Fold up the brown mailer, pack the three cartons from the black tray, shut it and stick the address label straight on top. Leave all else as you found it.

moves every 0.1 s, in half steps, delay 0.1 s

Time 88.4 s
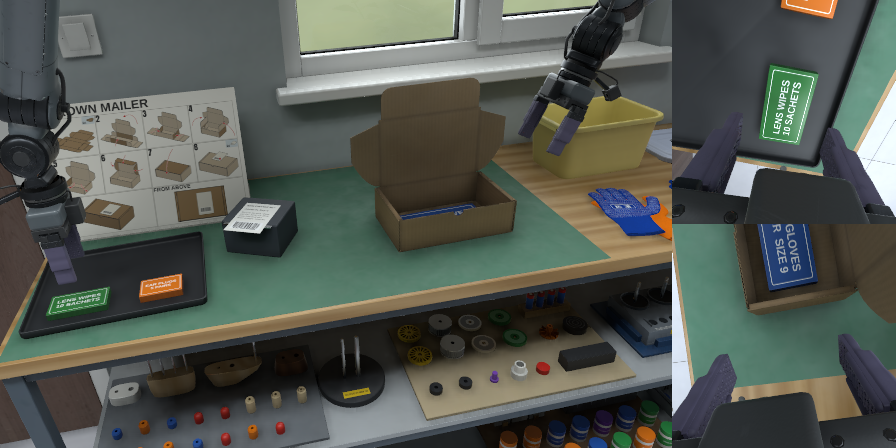C530 R593603504458590490476500597094e681498492 L375626439500600500526500403072e414492422

hold
hold
L502502501
hold
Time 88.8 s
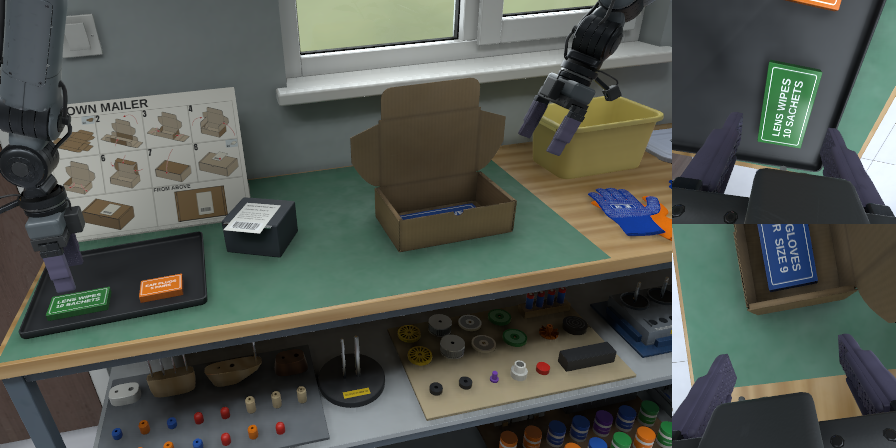C530 R593603504458590490476500597094e681498492 L375628439500600500526500403072e415494423

L500512500
L499534497
L501552498
L501558498
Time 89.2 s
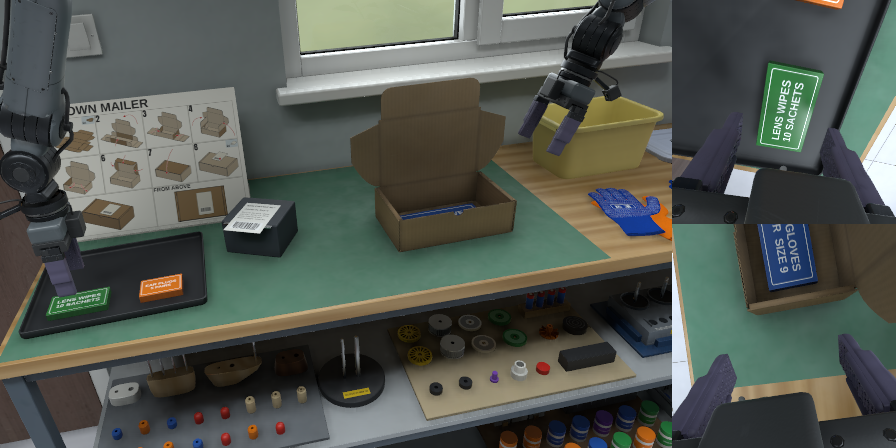C530 R593603504458590490476500597094e681498492 L375632439500600500526500403072e416498425

L501548498
L501532498
L500514500500500500460
L500504500500500500460
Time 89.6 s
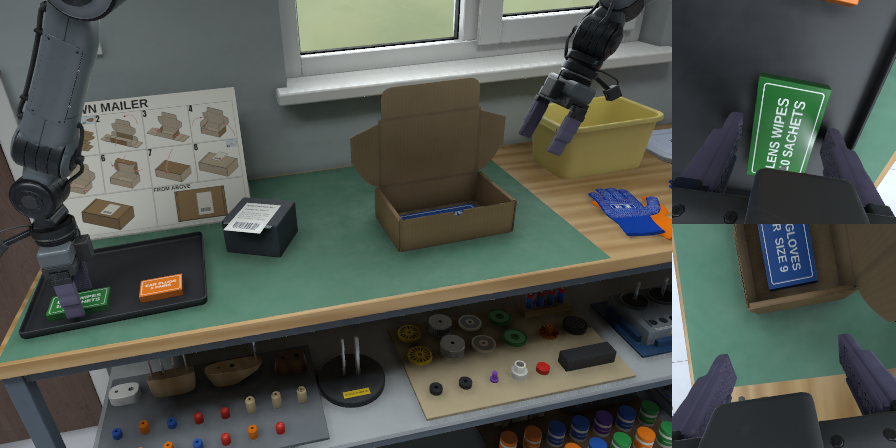C530 R593603504459590490476500597094e681498492 L375642438500600500526500403072e421510429

L498500499500500500460
L500500500
L500500500500500500460
L500500500500500500490
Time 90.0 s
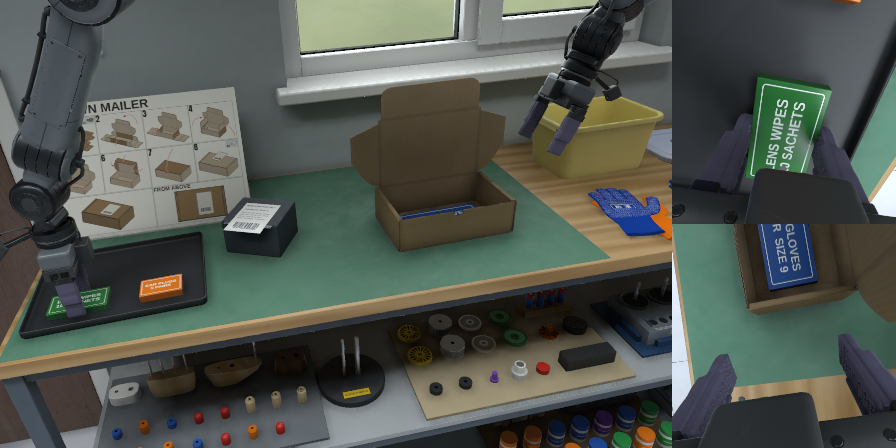C530 R593603504458590490476500597094e681498492 L375643438500600500526500403055e421511429

L499480502500500500490
L498444499499500502490
L502410501
L518392505
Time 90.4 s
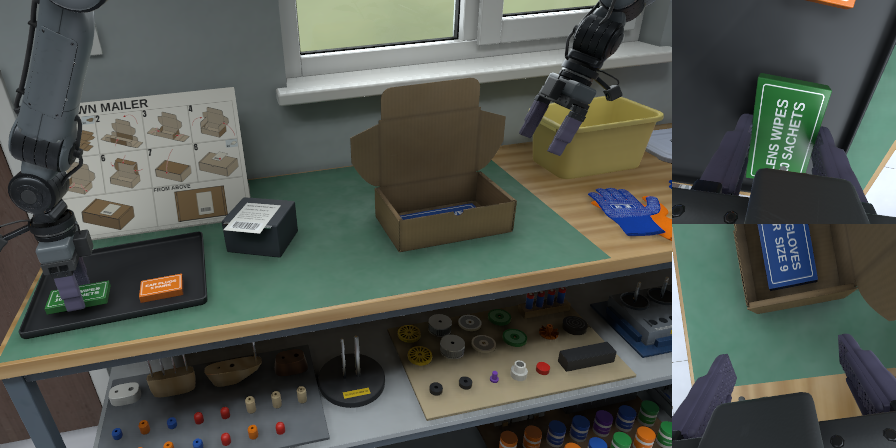C530 R593603504459590490476500597094e681498492 L375637438499600500526500403054e418503427

L548406516
L583438530
L607468541
L616488546501502498500
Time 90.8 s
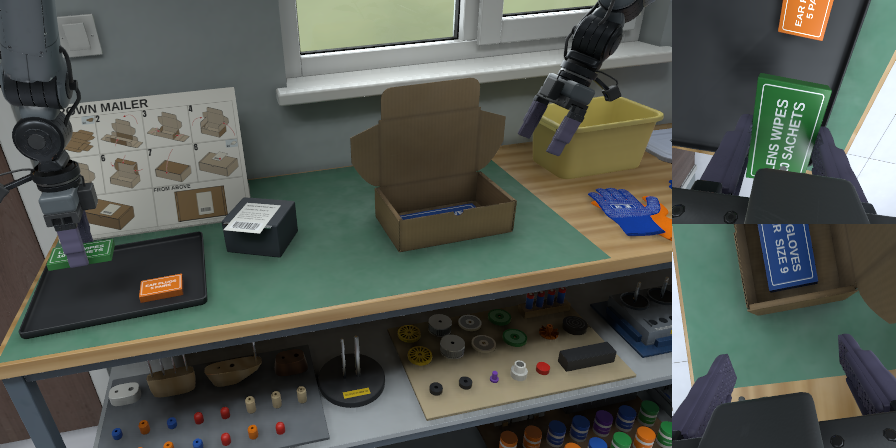C530 R593603504458590490476500597094e681498492 L385617442499600500526500403054e413482414

L616500546
L616504546
L616502546
L616502546
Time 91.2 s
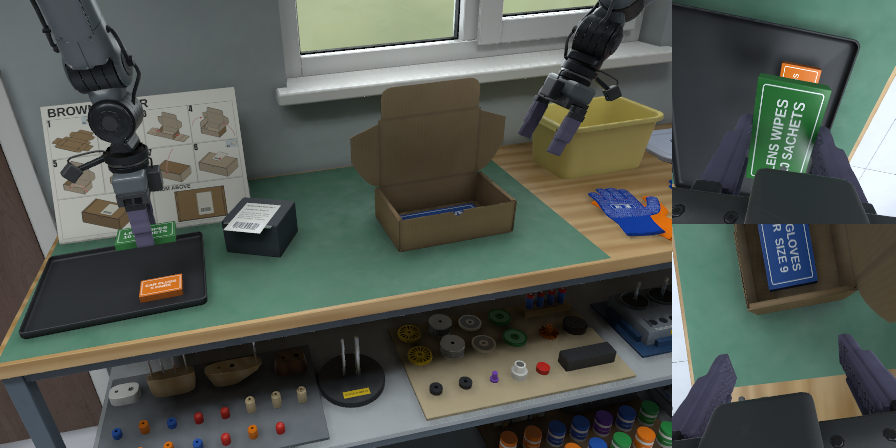C530 R593603504458590490476500597094e681498492 L411616452499600500525500403054e413481414

L617502544
L617502544e503524554
L615502543
L613500546
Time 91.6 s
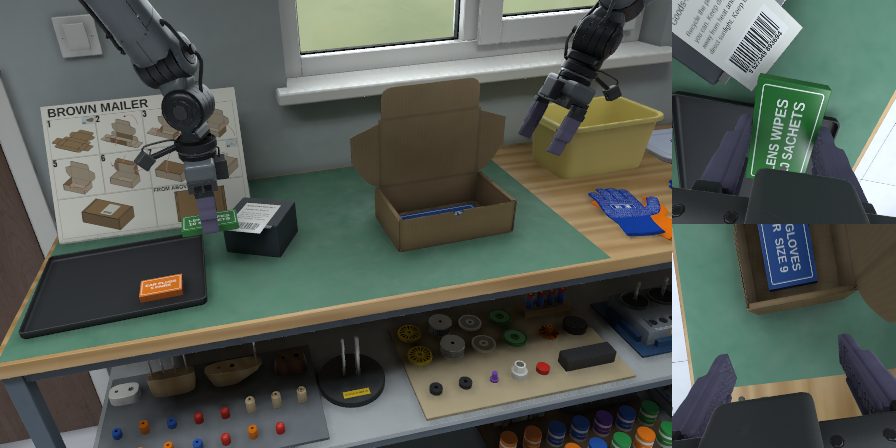C530 R593603504458590490476500597094e681498492 L437617461499600500525500403054e413487423

L615502543
L617502544
L617502544e535546588
L618502542e545546594
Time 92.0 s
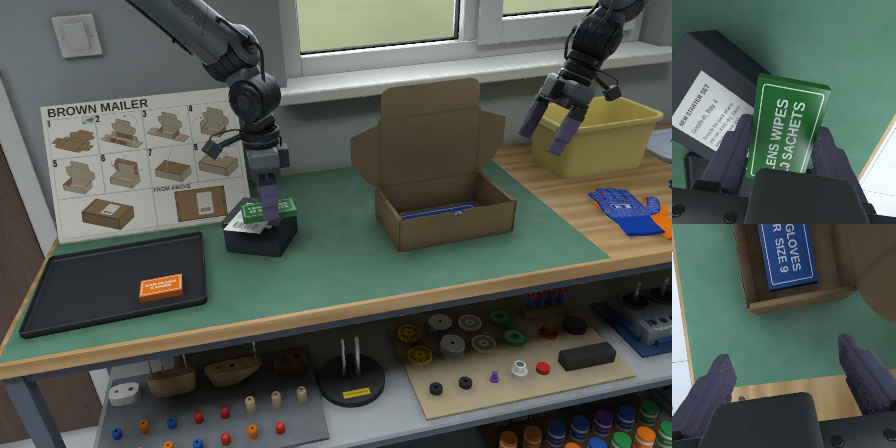C530 R593603504458590490476500597094e681498492 L462617471499600500525500403054e417496439

L616502541e555546592
L618504538
L619506536500502500500
L619506531
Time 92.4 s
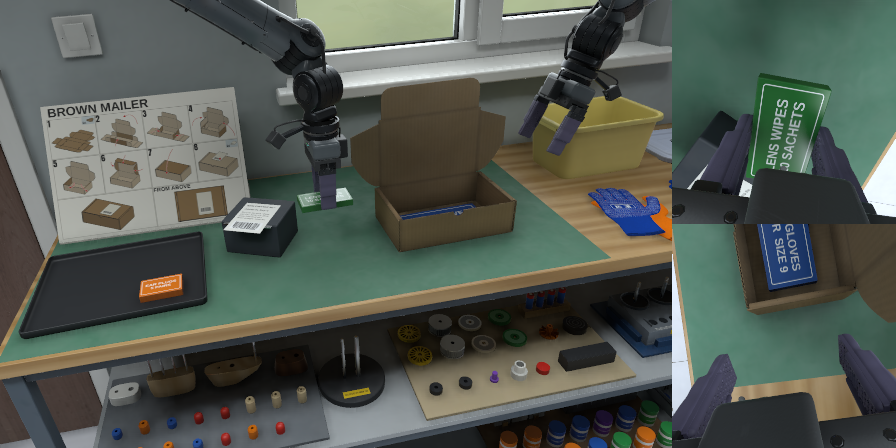C530 R593603504458590490476500597094e681498492 L489617480499600500525500403054e429506459

L621506532e591542575
L621506532e599536570
L619506531e604534560
L620506530e609524555
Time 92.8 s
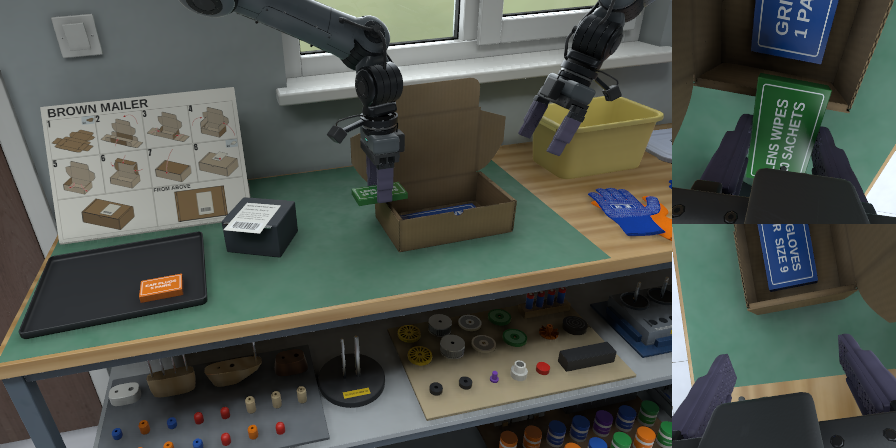C530 R593603504459590490476500597094e681498492 L515619488499600500524500403054e450516476

L620506530e613516551
L619506531e615516538
L612506528e607514525
L597504522e595510514
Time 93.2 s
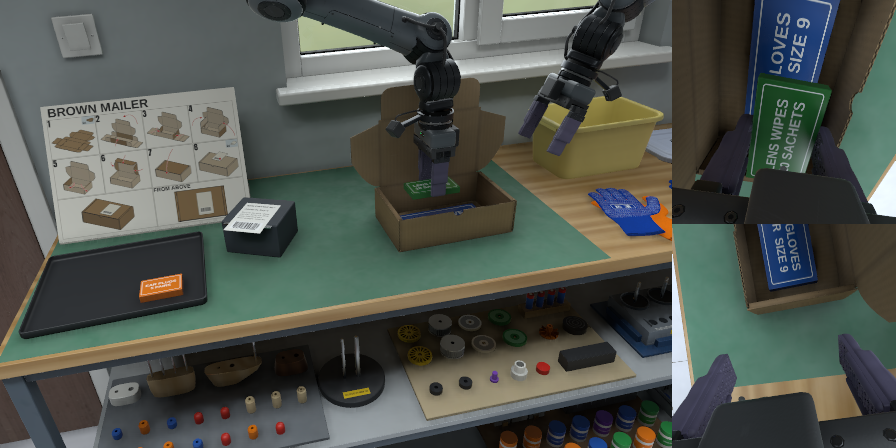C530 R593603504459590490476500597094e681498492 L542620494499600500524500403054e475521487

L566502517e564504507
L528500508
L504500502
hold
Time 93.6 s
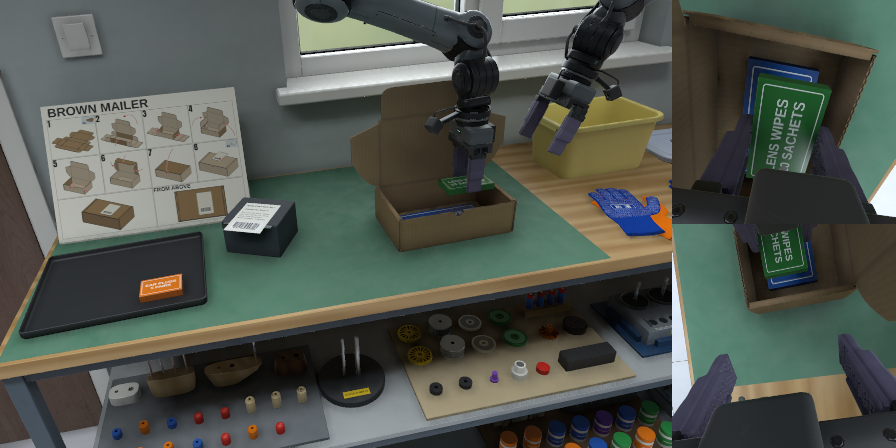C530 R593603504459590490476500597094e681498492 L557621498499600500524500403054e491523489

hold
L499528502
L497558501
L498574499
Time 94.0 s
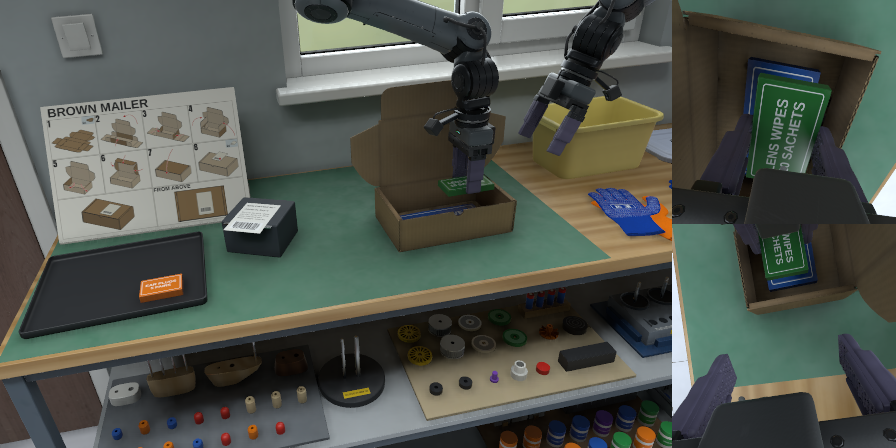C530 R593603504458590490476500597094e681498492 L557623498499600500524500403054e491523488

L498572504
L498550504
L500524500501500498516
L500508500
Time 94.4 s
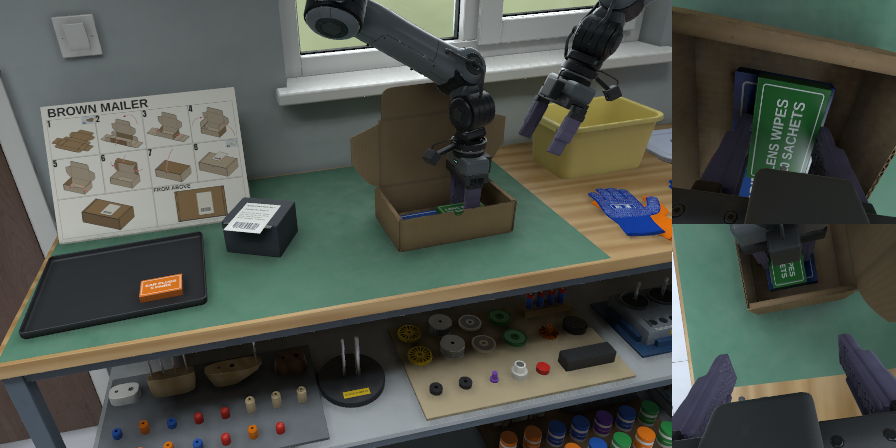C530 R593603504459590490476500597094e681498492 L557638498499600500524500403054e496529484

hold
hold
hold
hold
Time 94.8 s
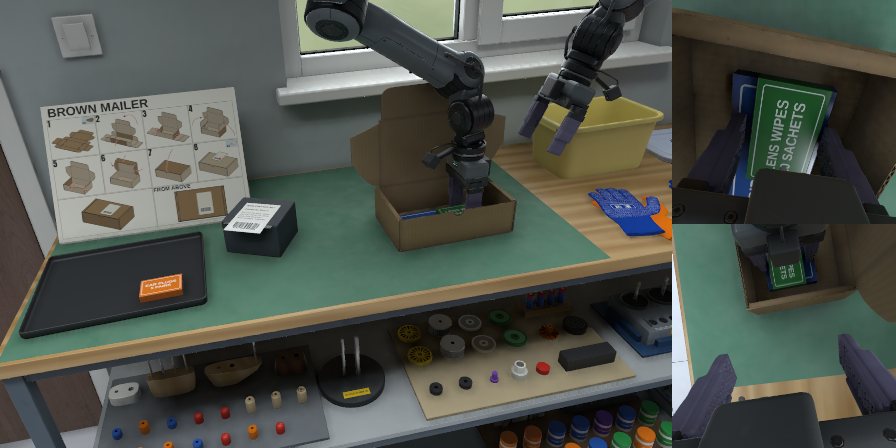C530 R593603504458590490476500597094e681498492 L557639498500600500524500403070e496529483

hold
hold
L500462500
L496424500e469470524
L477406497e449460528
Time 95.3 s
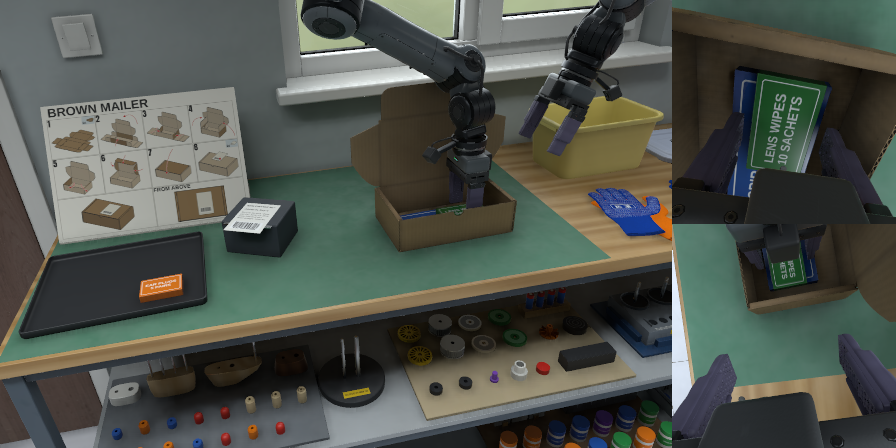C530 R593603503458590490476500597094e681498492 L557633498500600500524500403070e494528484

L454406489
L420436480
L392472473499500502497
L379492468
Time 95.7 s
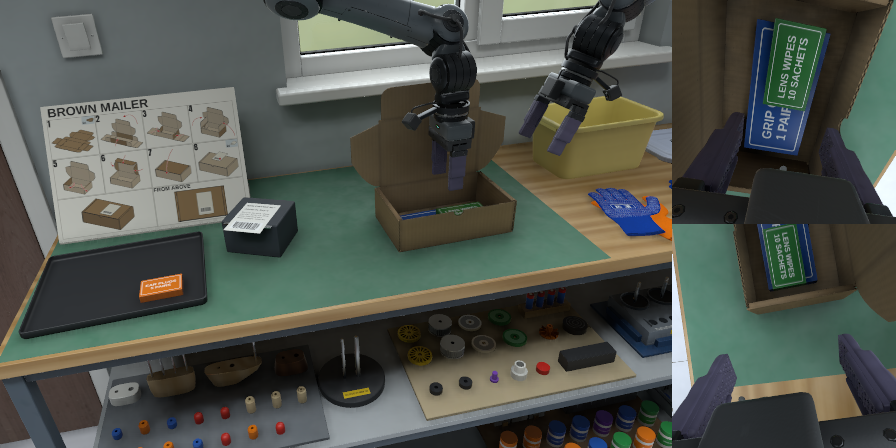C530 R593603504458590490476500597094e681498492 L544617495500600501524501403070e479521488

L378498470500500500497e386474463
L380500470
L380500470
L381500469
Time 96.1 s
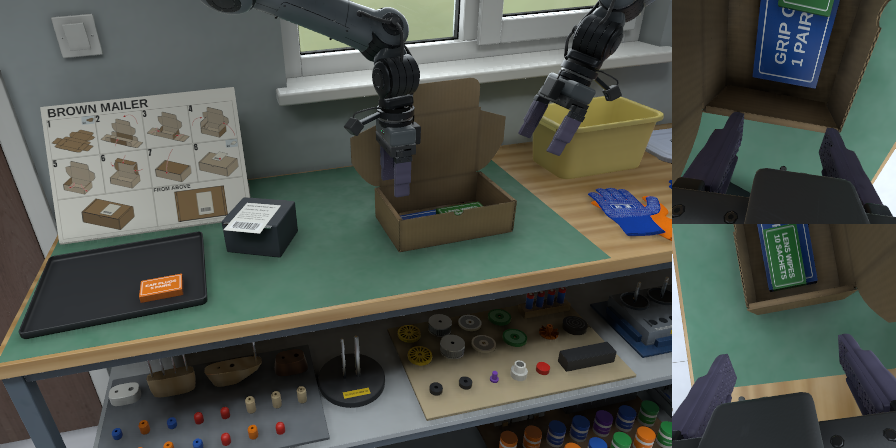C530 R593603504458590490476500597094e681498492 L517616489500600501524501403070e453515479

L380500470
L379500472e416452428
L379500472
L380500479
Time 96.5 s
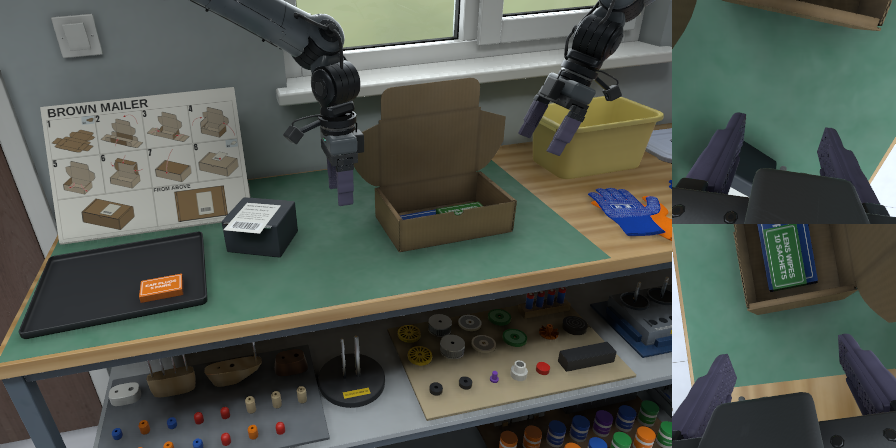C530 R593603504458590490476500597094e681498492 L490616482500600501524501403067e432507464

L379502481
L378500483
L379500481
L380500475
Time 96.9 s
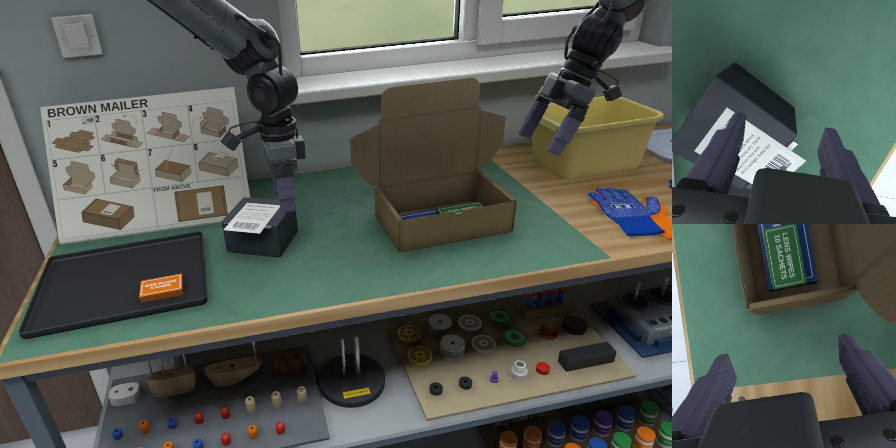C530 R593603504458590490476500597094e681498492 L463616478500600501524501403067e420497445

L382502467
L385502457
L388500450
L393500441
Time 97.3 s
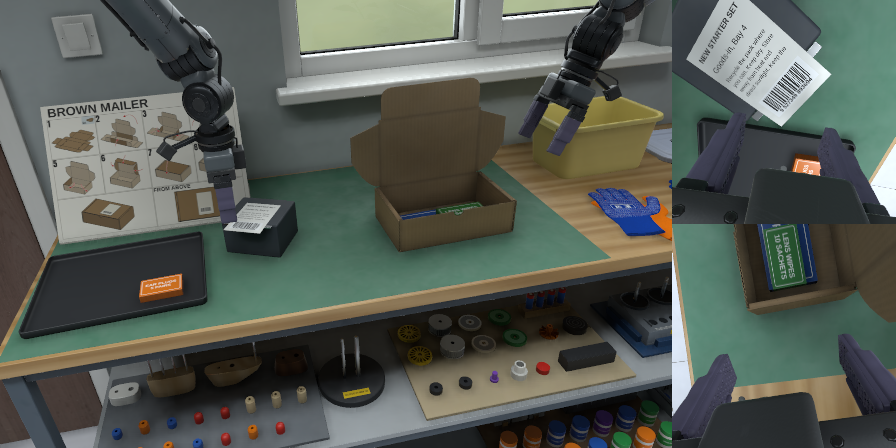C530 R593603504458590490476500597094e681498492 L436617470500600501524501403067e414489430

L400502432
L410510423
L419524421
L447548442499500502500
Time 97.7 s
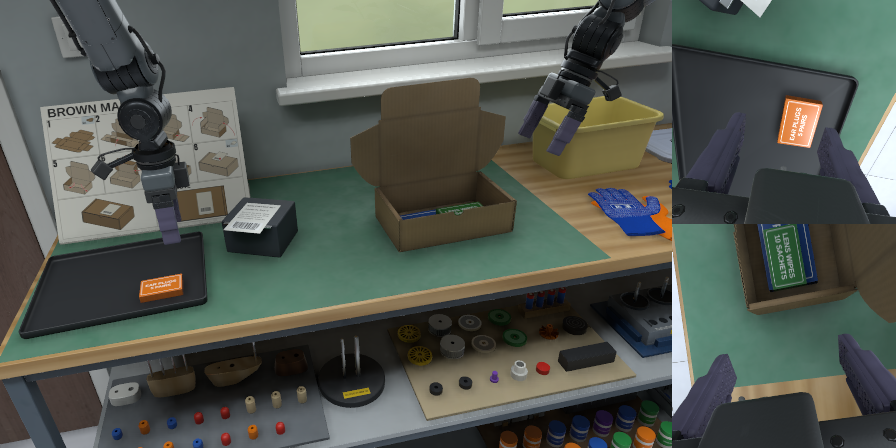C530 R593603504458590490476500597094e681498492 L415618454500600501524501403067e413484417

L474562473e504532536
L493544492
hold
hold
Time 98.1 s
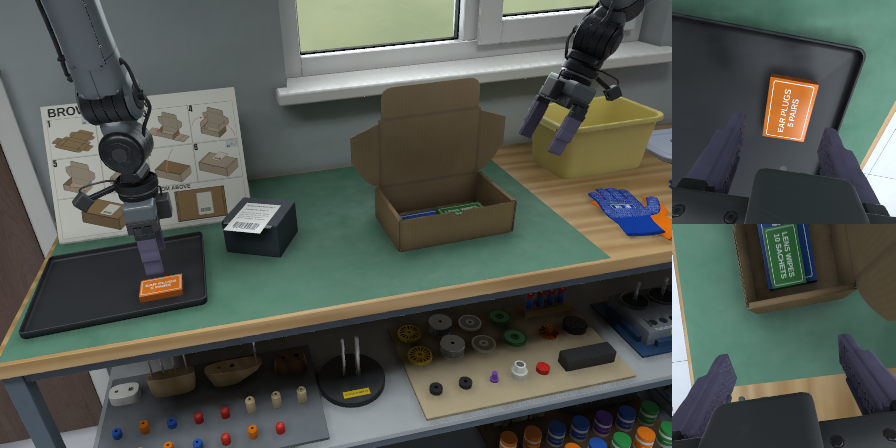C530 R593603504459590490476500597094e681498492 L409628448500600500524501403067e413488421

L500500500
L502506501
L500524500
L501544498500498500500
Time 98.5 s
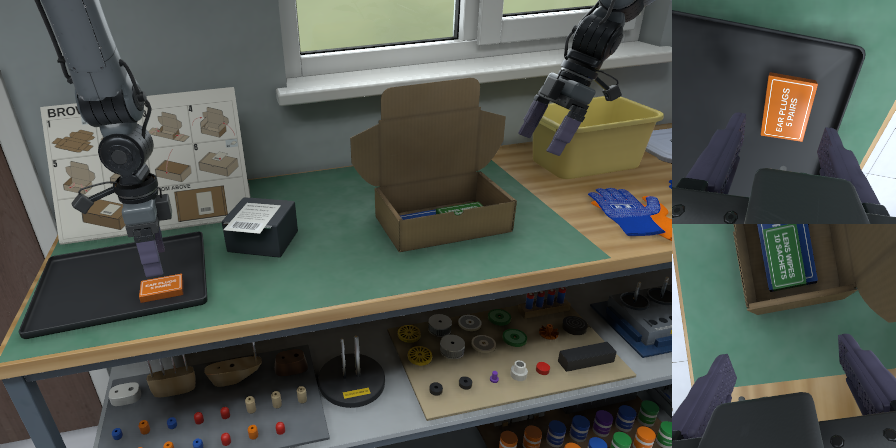C530 R593603504458590490476500597094e681498492 L409629448499600500524500403067e413488421

L504556497
L502556496500498500500
L499540497
L498520499500500500460
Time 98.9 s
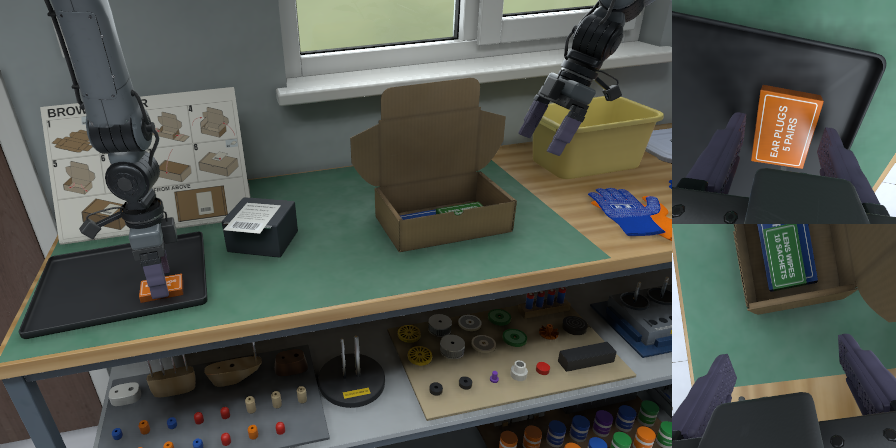C530 R593603504459590490476500597094e681498492 L409641447500600500526500403067e416497428

L497508501500500500460
L500502500500500500460
hold
hold
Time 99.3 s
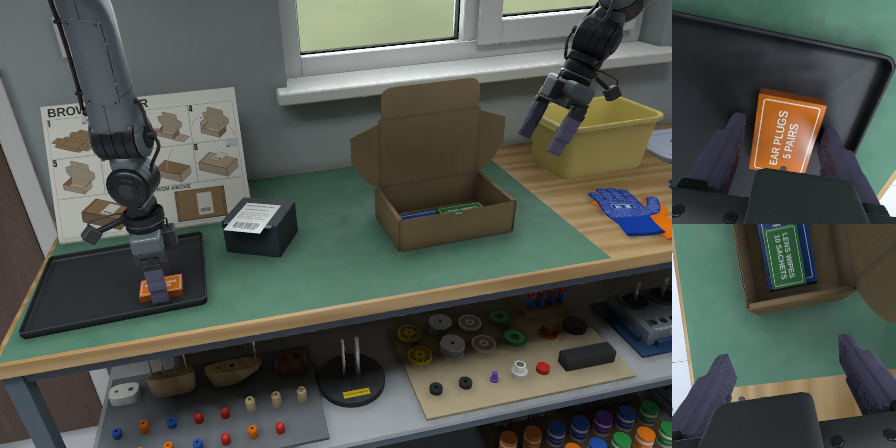C530 R593603504458590490476500597094e681498492 L409643447500600500526500403060e417500429

L500500500500500500460
L500494500500500500490
L500462500500500500490
L500426500500500500490
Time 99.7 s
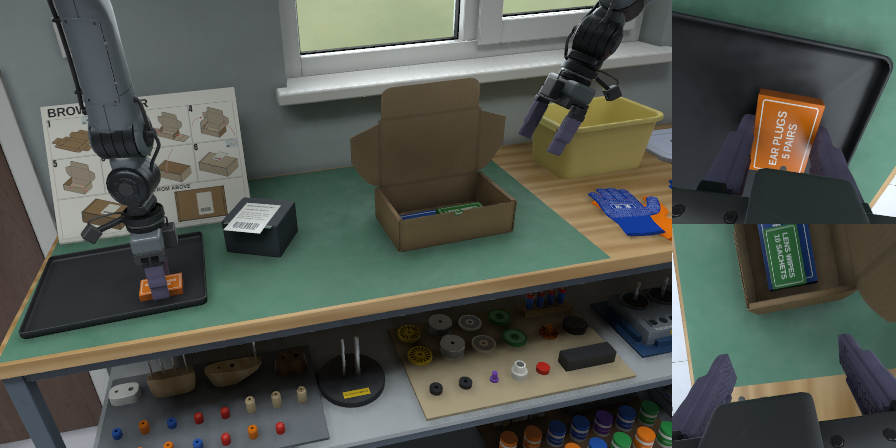C530 R593603504458590490476500597094e681498492 L410641447500600500526500403050e417499429

L503398506
L516392517
L542420545
L569456570
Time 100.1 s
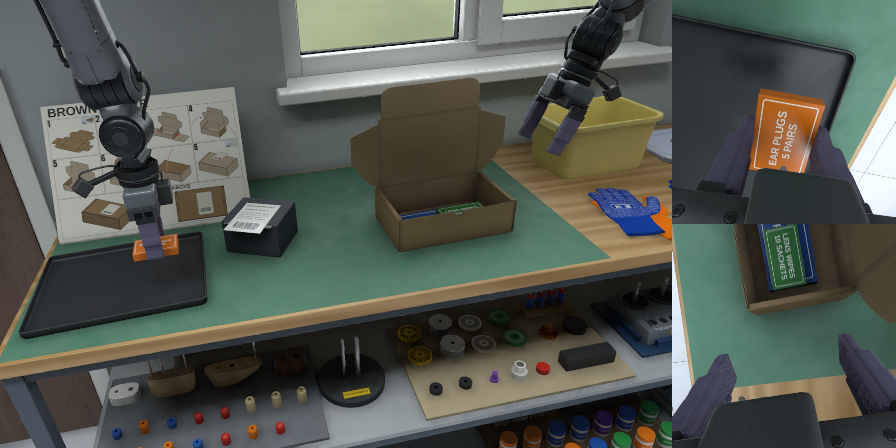C530 R593603503458590490476500597094e681498492 L412620450499600500526501403050e413484416

L590482582
L598496576
L603502566e507528567
L610504558e511526574
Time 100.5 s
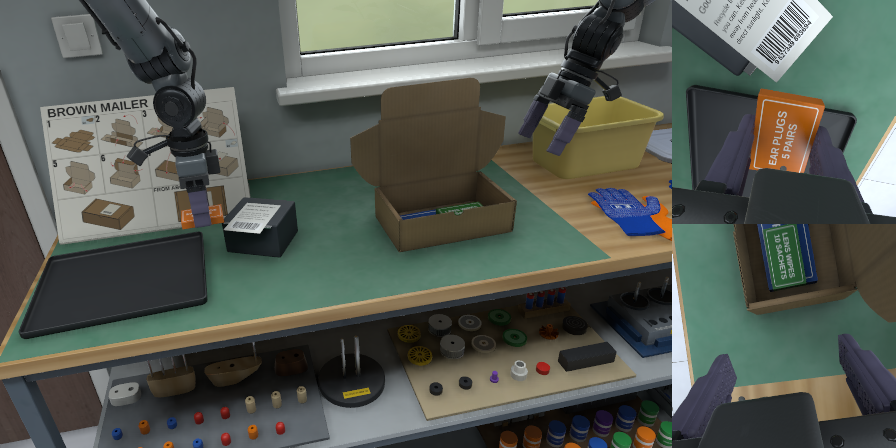C530 R593603504458590490476500597094e681498492 L432616467500600500526500403050e413486423

L615502547500502500500
L619502536
L620502530
L621502523
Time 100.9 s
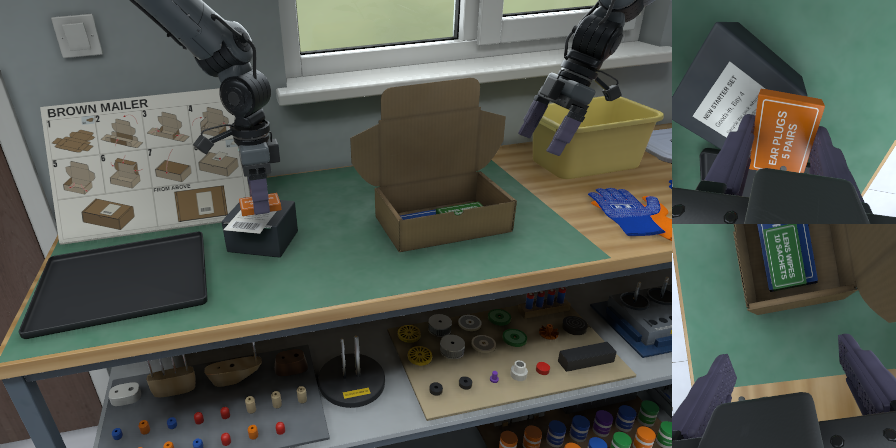C530 R593603504458590490476500597094e681498492 L458617476499600500525500403050e417493439

L623502520e542542579
L622504517e552544582
L623506520e563546583
L621508523e575548580
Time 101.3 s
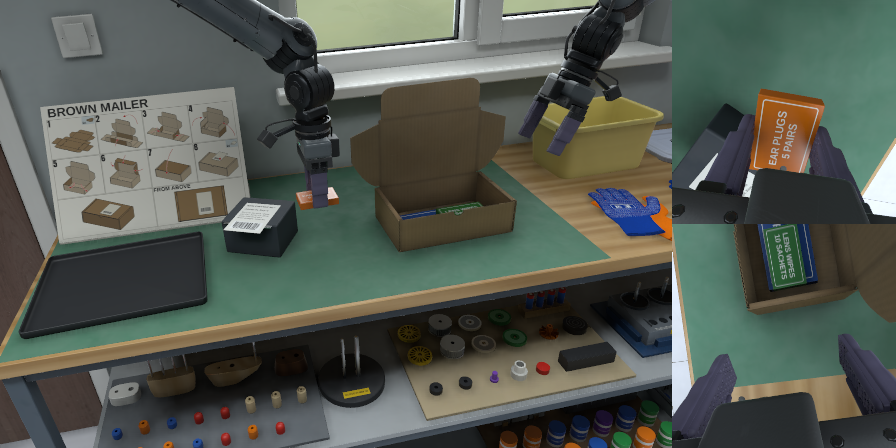C530 R593603504458590490476500597094e681498492 L485617481499600500525500403050e426503456

L621508528500502500500e584548576
L620508530e591544571
L620510530e599540566
L618510529e602536556
